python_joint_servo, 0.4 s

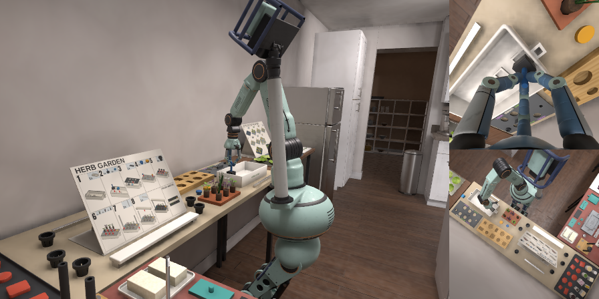R joints 21 8 127 5 38 -42, 327 -128 121, 0 1 -100, 95 30 0, 6, tips 0 -10 146, 11 6 146, -9 5 146. Torso joints 275. Base. Camera -456 1254 517, 51 -84 -19, -85 -52 3
arm.servo_j([0.368, 0.132, 2.218, 0.092, 0.667, -0.740])
arm.gripper.move(0.006)
arm.move_thumb(0.000, -0.010, 0.146)
arm.move_index(0.011, 0.006, 0.146)
arm.move_middle(-0.009, 0.005, 0.146)
torso.move(0.275)
base.move(0.000, 0.000, 0.000)

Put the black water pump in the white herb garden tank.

arm.servo_j([0.363, 0.138, 2.230, 0.082, 0.637, -0.728])
arm.gripper.move(0.003)
arm.move_thumb(0.000, 0.005, 0.137)
arm.move_index(-0.010, -0.006, 0.131)
arm.move_middle(0.011, -0.004, 0.133)
